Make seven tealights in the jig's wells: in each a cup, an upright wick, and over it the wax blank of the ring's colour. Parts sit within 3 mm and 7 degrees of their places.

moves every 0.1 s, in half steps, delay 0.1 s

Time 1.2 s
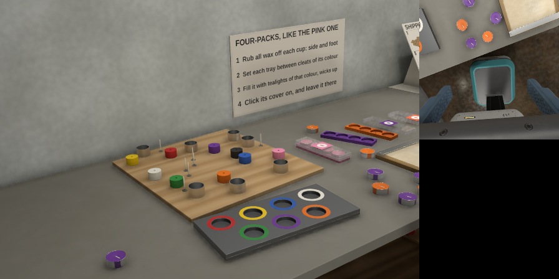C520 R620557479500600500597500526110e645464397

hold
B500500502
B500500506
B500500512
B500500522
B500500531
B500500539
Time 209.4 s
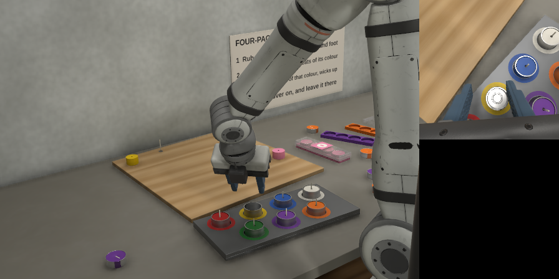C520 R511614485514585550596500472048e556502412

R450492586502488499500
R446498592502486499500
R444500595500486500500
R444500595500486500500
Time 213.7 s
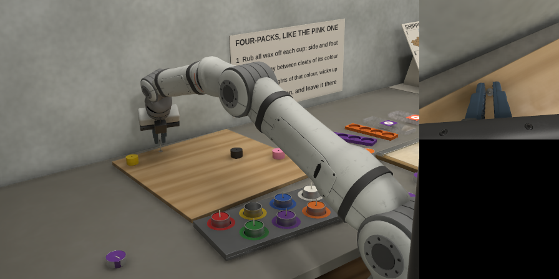C520 R453620581489585552598500520010e514558476

hold
R500498500500500500497
hold
hold
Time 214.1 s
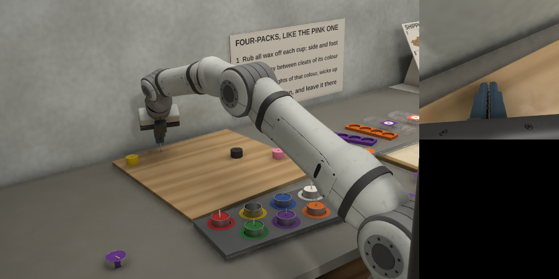C520 R453620581489585552598500521002e514558476

hold
R502494499
R502486499500500500507
R500474500
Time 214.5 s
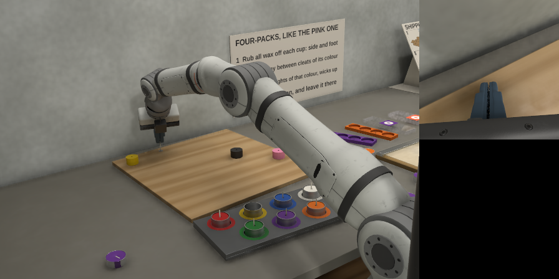C520 R453619581489585552598500521001e514558476

R500466500
R502460495
R506458489500502500507
R515458473
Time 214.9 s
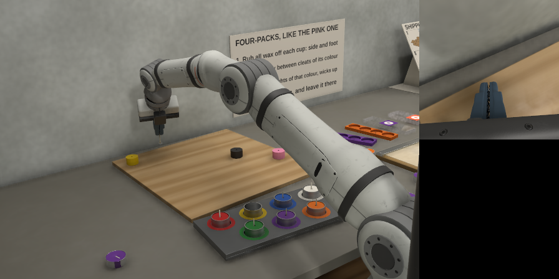C520 R453612580489585552598500521002e515556476

R526462456500504500500
R539468434500506500500
R547478417500508500500
R554490408498510501500
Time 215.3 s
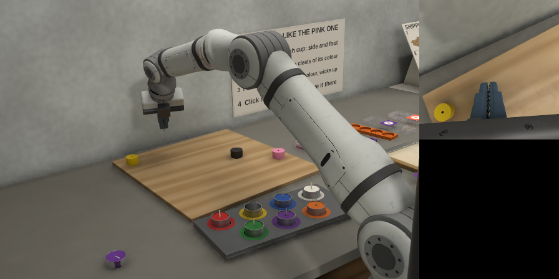C520 R459606570490585552598500517002e519542468

R557496403497510499500
R557500403497510499500
R556500401499510498507
R558500400499510498500
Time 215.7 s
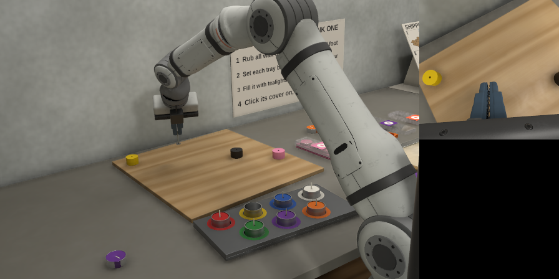C520 R471605550494585553599501510002e528524453

R559502402499510498500
R557500403498510501500
R557500403498510501500
R557500403497510499500
